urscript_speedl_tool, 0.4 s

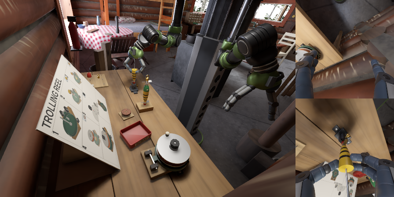R -52 356 733, -5 93 -37, 98 -3 -20, 21, tips 0 -19 129, 12 19 131, -12 19 130. L 387 284 354, -8 96 -26, 96 1 -26, 126, tips 0 75 145, 12 -74 147, -12 -74 147. Base. Camera 1318, 5 59 81, 100 -9 0

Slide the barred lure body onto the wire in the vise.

speedl(in_tool([0.000, 0.000, 0.000, 0.00, 0.00, 0.00]), a=5) # right
rq_move(242) # right
set_thumb([0.000, -0.009, 0.004]) # right
set_index([0.000, 0.010, 0.004]) # right
set_middle([0.000, 0.005, 0.002]) # right
speedl(in_tool([0.000, 0.000, 0.000, 0.00, 0.00, 0.00]), a=5) # left
rq_move(0) # left
set_thumb([0.000, 0.000, 0.000]) # left
set_index([0.000, 0.000, 0.000]) # left
set_middle([0.000, 0.000, 0.000]) # left
set_base([0.000, 0.000, 0.000])
